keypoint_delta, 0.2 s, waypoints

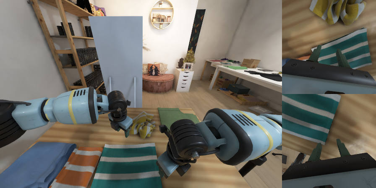R 100 419 180, -8 99 11, 83 1 56, 49. L -96 411 339, -1 99 14, 82 8 -56, 50. Base. Head 0 29. Camera 816, 0 48 88, 100 0 0

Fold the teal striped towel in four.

R498515495492497501501503485 L548518501496500504486500485 B500500500
